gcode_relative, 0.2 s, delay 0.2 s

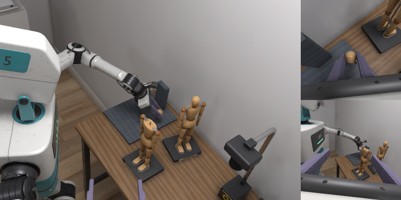R 335 -264 444, 6 98 -21, 100 -6 -3, 128. L 597 309 83, 60 -4 -80, -7 -100 0, 33. Base. Camera 270 -758 1346, 17 67 -73, 99 -13 11

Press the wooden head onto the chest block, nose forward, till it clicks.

T2 G91 G1 X-1.5 Y-2.8 Z17.1 A0.0 B0.0 C0.0 S30.9
